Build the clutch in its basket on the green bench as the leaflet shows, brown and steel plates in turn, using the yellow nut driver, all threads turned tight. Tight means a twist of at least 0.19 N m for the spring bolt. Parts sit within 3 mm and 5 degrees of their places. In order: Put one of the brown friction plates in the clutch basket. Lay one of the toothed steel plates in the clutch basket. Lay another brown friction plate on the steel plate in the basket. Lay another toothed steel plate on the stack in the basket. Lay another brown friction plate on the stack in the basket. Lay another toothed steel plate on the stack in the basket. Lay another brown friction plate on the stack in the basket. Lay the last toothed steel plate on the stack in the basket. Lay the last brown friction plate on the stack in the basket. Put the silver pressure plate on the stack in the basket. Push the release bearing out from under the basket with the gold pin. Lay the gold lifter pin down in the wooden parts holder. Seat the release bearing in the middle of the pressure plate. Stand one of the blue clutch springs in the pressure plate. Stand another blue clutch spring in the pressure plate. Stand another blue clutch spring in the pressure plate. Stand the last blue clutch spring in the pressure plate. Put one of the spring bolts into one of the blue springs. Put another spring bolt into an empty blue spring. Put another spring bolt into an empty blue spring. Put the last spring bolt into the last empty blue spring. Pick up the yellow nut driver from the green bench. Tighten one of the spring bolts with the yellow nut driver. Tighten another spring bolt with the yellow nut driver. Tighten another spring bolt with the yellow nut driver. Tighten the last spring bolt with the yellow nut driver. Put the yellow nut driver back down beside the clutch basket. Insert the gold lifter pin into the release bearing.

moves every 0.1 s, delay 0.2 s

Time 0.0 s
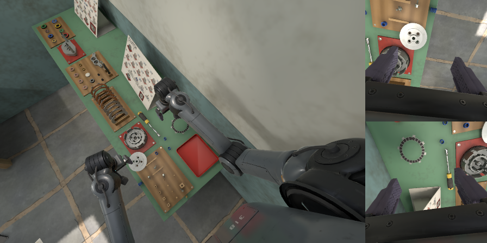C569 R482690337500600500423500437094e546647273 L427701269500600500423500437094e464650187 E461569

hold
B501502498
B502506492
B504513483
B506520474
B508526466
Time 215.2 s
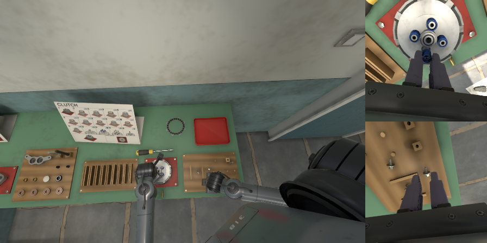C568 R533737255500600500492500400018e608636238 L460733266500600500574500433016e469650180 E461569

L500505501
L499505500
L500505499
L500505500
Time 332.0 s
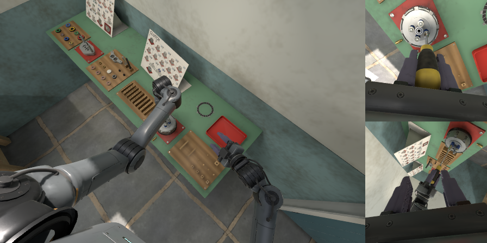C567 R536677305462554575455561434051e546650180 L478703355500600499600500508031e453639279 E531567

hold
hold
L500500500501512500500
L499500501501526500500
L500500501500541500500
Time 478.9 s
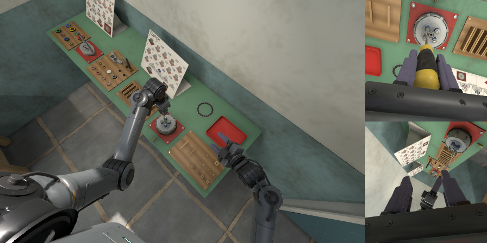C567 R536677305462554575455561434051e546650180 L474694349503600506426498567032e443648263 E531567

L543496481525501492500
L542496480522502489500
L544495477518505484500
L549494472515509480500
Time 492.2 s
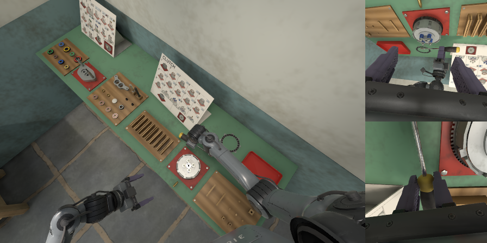C569 R518740311498600501440500420027e568648244 L462690251558576529454501589093e410630159 E477569

R502524500500501499500
R500515500
R500507500
hold
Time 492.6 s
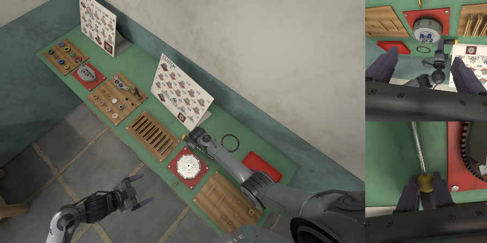C569 R519751311500600500437500423027e565648249 L462690251558576529454501589093e410630159 E477569

hold
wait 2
R500501500
R500503500
R499504500
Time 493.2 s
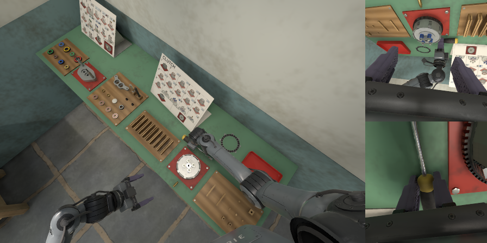C569 R519752311500600500437500422027e565647250 L462690251559576529454501589093e410630159 E477569

R499504500
R500500500
hold
hold
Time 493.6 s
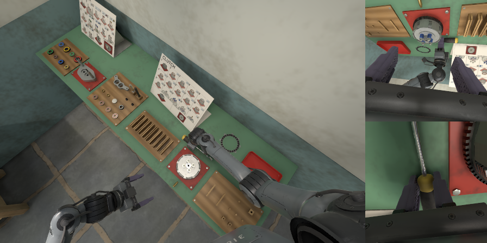C569 R519753311500600500437500422027e564647250 L462690251559576529454501589093e410630159 E477569

hold
hold
hold
R500500500500500500519
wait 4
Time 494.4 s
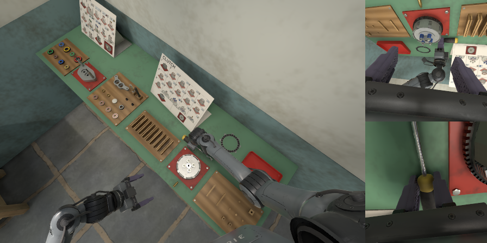C569 R519753311500600500437500422036e564647250 L462690251559576529454501589093e410630159 E477569

hold
R500498500
R500491500
R500482500
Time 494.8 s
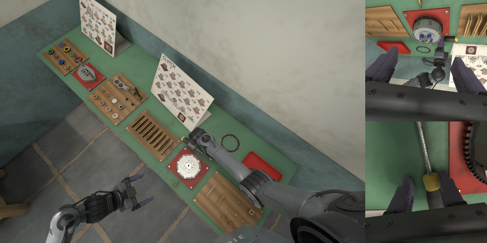C569 R519752311500600500437500422046e564647250 L462690251559576529454501589093e410630159 E477569

R500472500
R500466501
R500472501
R500482500
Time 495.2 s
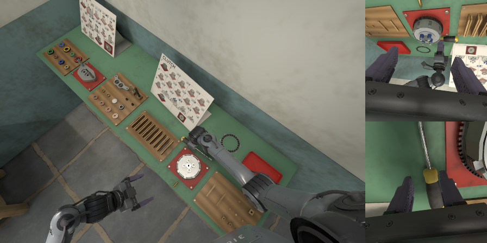C569 R519743311500600500437500422046e568648245 L462690251559576529454501589093e410630159 E477569

R500492500
hold
R500500500
hold
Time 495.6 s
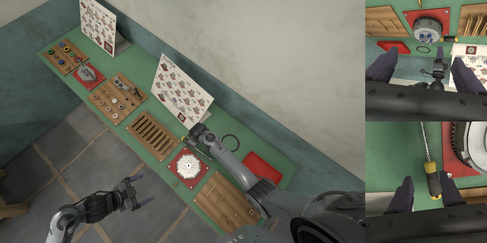C569 R519736311500600500437500422046e569649243 L462690251559576529454501589093e410630159 E477569

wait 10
R495494497502495503480
R489487492506489507500
R483480486510483511500
R477474482513478514500
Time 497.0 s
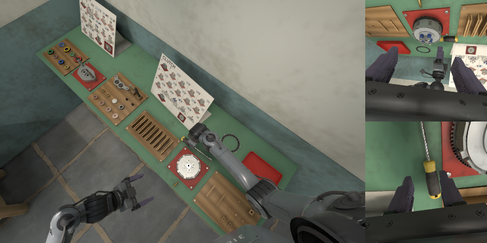C569 R517734310497600503441500419046e571649239 L462690251559576529454501589093e410630159 E477569

R474472479515475514500
R474473476516473513500
R475475473516472510500
R475478470516472507500e533492498
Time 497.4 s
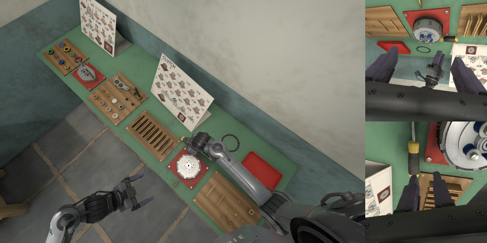C569 R508723302474595518471510405026e584647229 L462690251559576529454501589093e410630159 E477569

R476484465515472502500
R478491460514471497500
R482501458510472490500
R487510457506474484500
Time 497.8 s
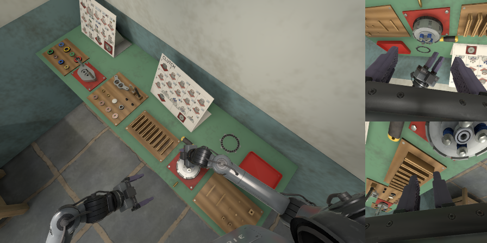C569 R497715287459588524512531406026e597644232 L462690251559576529454501589093e410630159 E477569

R491519457500476480500
R498526458495479477500
R501530462491482476500
R503532467488486477500
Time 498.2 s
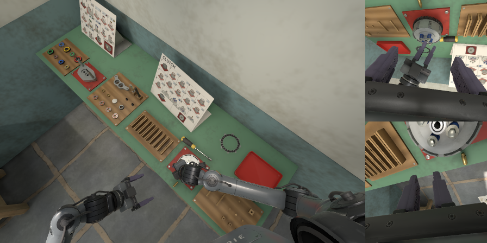C569 R492720269474595516554527420026e590646239 L462690251558576529454501589093e410630159 E477569

R502528479491492485500
R501522490496497494500
R502512498499499498500
hold
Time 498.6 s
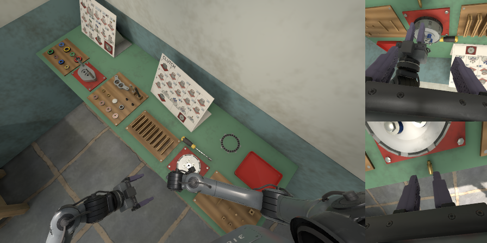C569 R493733257500600500571501430026e576649237 L462690251558576529454501589093e410630159 E477569

hold
R500500500
R500502500
R500510500
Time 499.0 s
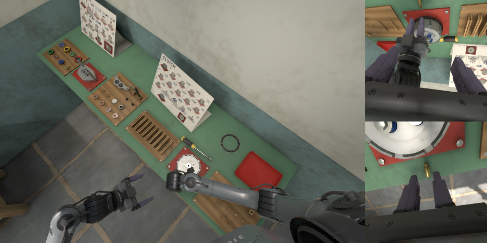C569 R493735257500600500572500430026e575649238 L462690251559576529454501589093e410630159 E477569

R500519500
R500528500
R500533500
R500529500e486500501
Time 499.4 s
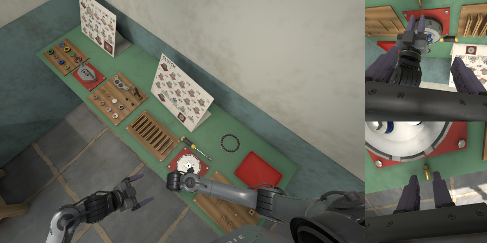C569 R493741256500600500572500430026e572649239 L462690251558576529454501589093e410630159 E477569

R500522500500500501500
R500515499
R500509500
hold
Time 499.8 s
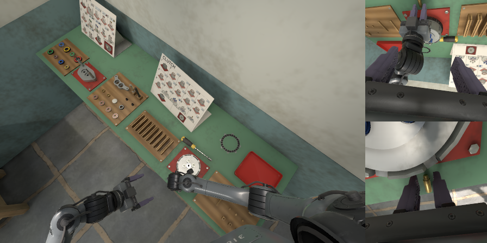C569 R493753256500600500571500430026e567649240 L462690251558576529454501589093e410630159 E477569

hold
R500500500500500500474
hold
hold
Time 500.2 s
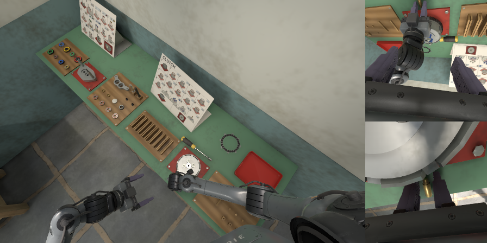C569 R493754256500600500572500430026e566649240 L462690251559576529454501589093e410630159 E477569

hold
hold
hold
hold
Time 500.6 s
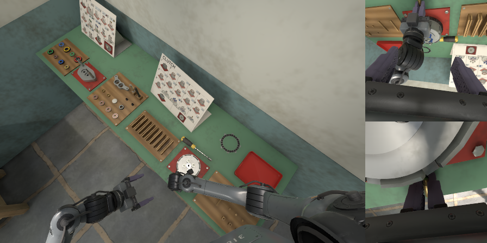C569 R493754256500600500572500430011e566649240 L462690251559576529454501589093e410630159 E477569

hold
R500492500
R500482500 L501501501499499500460
R502472498499500502500 L509504503495496498460
R505464495498500505500 L518508507489492495460
R513461488496502511500 L529512515484486491500
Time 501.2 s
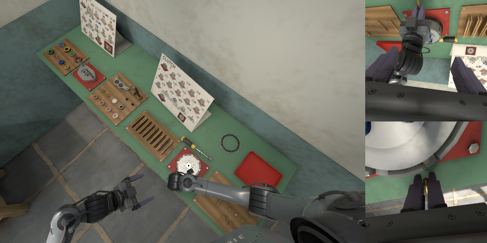C569 R493747256498600499572501430011e571649238 L463691252559576528452505587093e411631160 E477569

R520460482494503519500 L537513523480481488460
R527460483492506525500 L542512529479478486460
R530460492492510528500 L543510534481477484465
R529463510494515527500 L541508537483477483500
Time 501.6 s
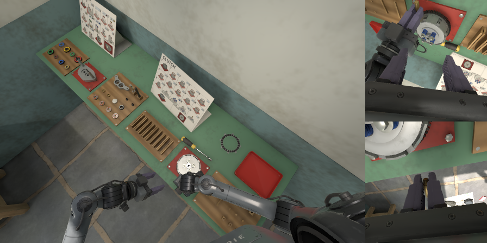C569 R501729250472596492566513426011e593645222 L479696261565572524434537566053e421640172 E477569

R526467527496518525500 L540507538484477482500
R519475545499519520500 L538507537487480484500e540512521
R513483557502519514500 L533508532491485487500
R507491562505518509500e494504503 L523509521496491493500
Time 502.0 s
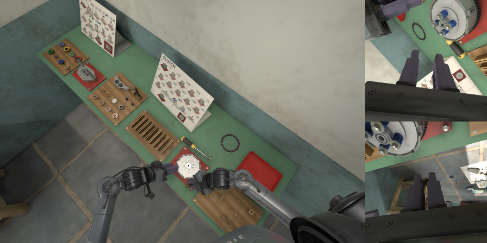C569 R512715260439580499538528412011e606636211 L497700277573561531432567530027e438647183 E477569

R504496561506516505500e488508505 L514508510
R501499545505512502500 L506505502
R501499530504507501500
R500500515502504500500
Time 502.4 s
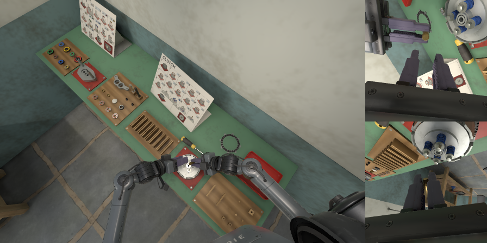C569 R514712285434573519515537408011e603639213 L504703283575557534434572522027e445648187 E477569

hold
hold
hold
L504503501
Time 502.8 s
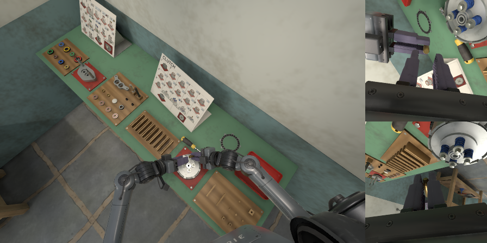C569 R514712288435573523511538408011e602639214 L504703283574557534434572523027e445648187 E477569

L508506503
R501500500 L511509505
L512510506
L511509505
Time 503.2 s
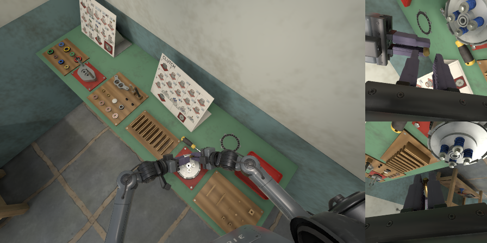C569 R514712288435573523511538408011e602639214 L507705284575557534434572523027e446648189 E477569

L509506504
L506504503
L504503502
hold
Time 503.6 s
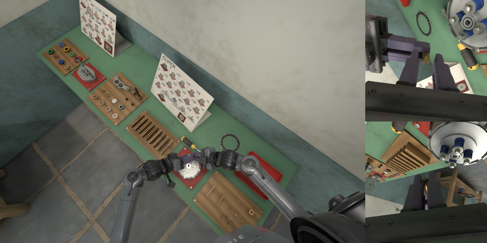C569 R514712288435573522511538408011e602639214 L511708286575557534434572523027e449648191 E477569

hold
L500500500499500500473
hold
hold
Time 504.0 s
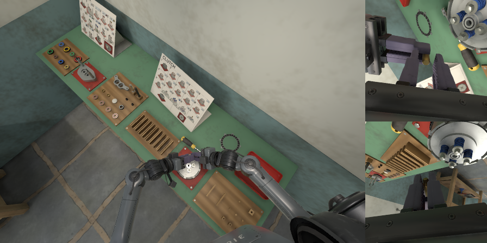C569 R514712288435573522511538408011e602639214 L511709286574557534434572522027e449648192 E477569

hold
hold
hold
hold
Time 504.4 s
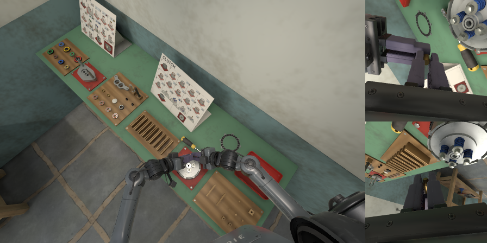C569 R514712288435573522511538408011e602639214 L511709286574558534434572522011e449648192 E477569

hold
R500500500500500500514
hold
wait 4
R503496499 L497497499
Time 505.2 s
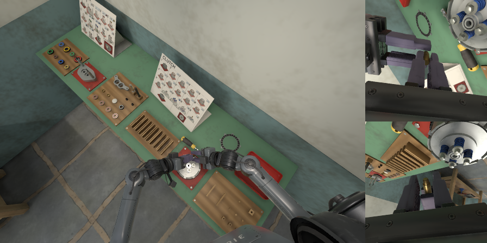C569 R514712288435573522511538408025e602639214 L511709286574558534434572522011e449648192 E477569

R509490497 L491493496
R520488491500500497500 L483488491502499501500
R531490482500501492500 L475483486504497503500
R541499471498503485540 L474485481503492509500
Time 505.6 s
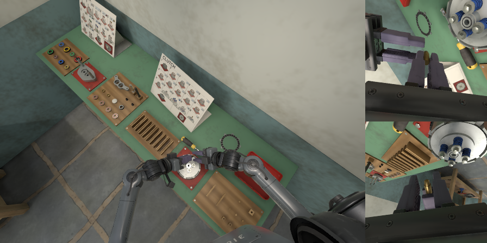C569 R519709287437574523512538408025e606637212 L507706285574558535434571522011e447648188 E477569

R549509461496505478540e515475466 L477491478502486518500
R554514455493506475540e511473463 L487499482497485524500
R555513450491507476540e510473467 L499508489488488525500
R554509451489509477540e511473472 L509515499482491524500
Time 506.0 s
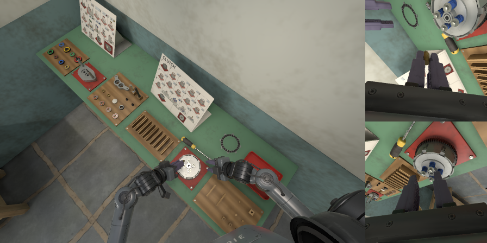C569 R539711271462590520516528405042e614626198 L498702276551573546416553511011e447646169 E477569

R553506449487510478537e510475478 L516519502477494523500
R545505454487508482500e508480484 L519522503475496522500
R533503466489506488500e504487490 L521523506475497521500
R520501480493504493500e501492494 L517523507479499517500
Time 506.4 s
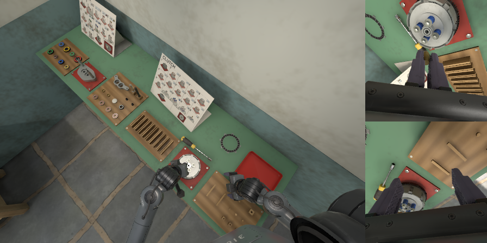C569 R561714249493600506509507401094e618615188 L504710276518596522403521490011e454649183 E477569

Re499497497 L512524505487500511500
R501501497499501499500 L505522501493500505500
L501516500
L501509500
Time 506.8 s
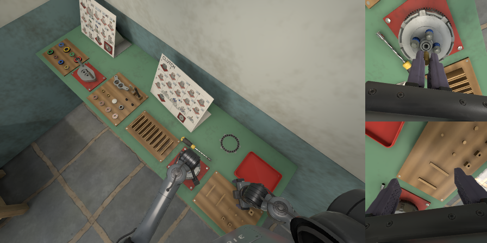C569 R566715244500600500505500400094e618613186 L509721278500600500401500486011e462647202 E477569

L500504500
hold
hold
hold
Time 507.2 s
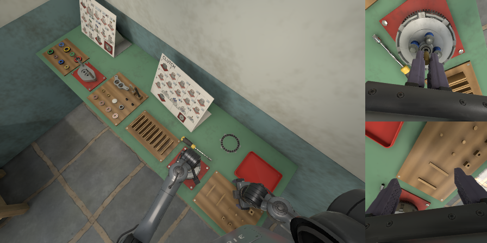C569 R566715244500600500505500400094e618613186 L509723278500600500401500486011e463647203 E477569

L500501500
L500502500
L501503501
L501504501
L500505500
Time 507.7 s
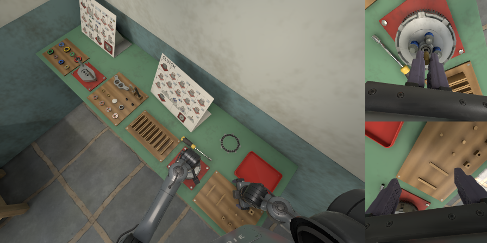C569 R566715244500600500505500400094e618613186 L509724278500600500401500486011e463647204 E477569

L500506499
L500506500
L500505501
L500505500
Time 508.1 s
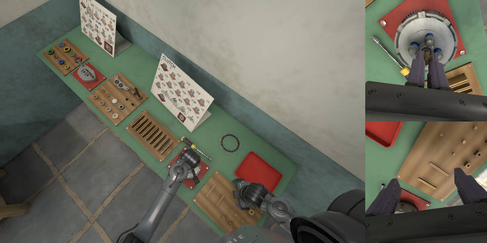C569 R566715244500600500505500400094e618613186 L509726278500600500401500486011e463647204 E477569

L500504500
L500500500
hold
hold
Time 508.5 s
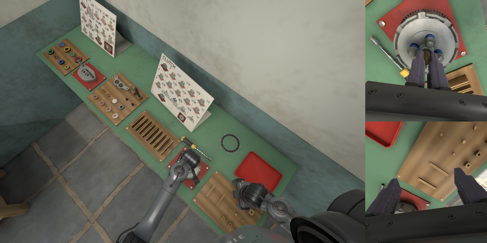C569 R566715244500600500505500400094e618614186 L509727278500600500401500486011e463647205 E477569

hold
hold
hold
L500500500500500500510
L500500500500500501506
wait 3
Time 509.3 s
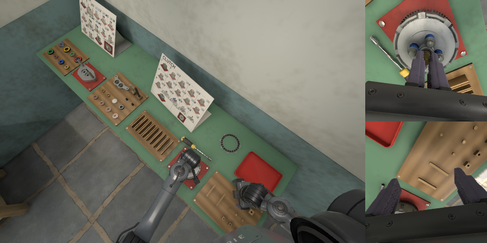C569 R566715244500600500505500400094e618613186 L509727278500600500401500486018e463647205 E477569

hold
L500498500
L500490500
L500481500
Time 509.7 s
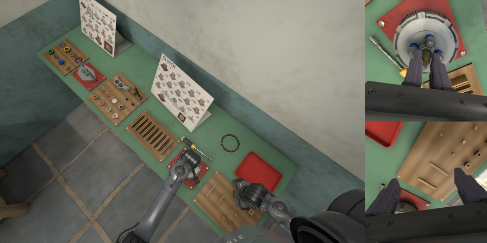C569 R566715244500600500505500400094e618613186 L509727278500600500401500486017e463647205 E477569

L500469500
L500460500
L500455500500500500500
L501456500500500500540
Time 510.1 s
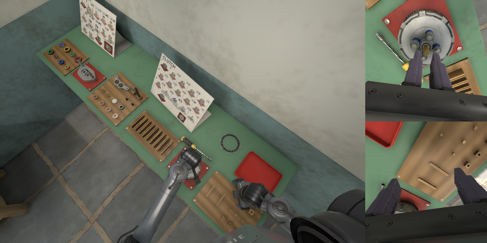C569 R566715244500600500505500400094e618613186 L509714278500600500401500486017e463647201 E477569

L501464500500500500540
L500474500500500500540
L500487499499500500540
L500496500499500500540
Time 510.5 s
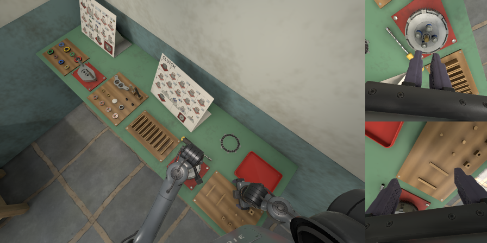C569 R566715244500600500505500400094e618613186 L509698278500600501401500486017e465648199 E477569

L500500500500500500540
L500500500500500500540
L500501500500500500536
hold
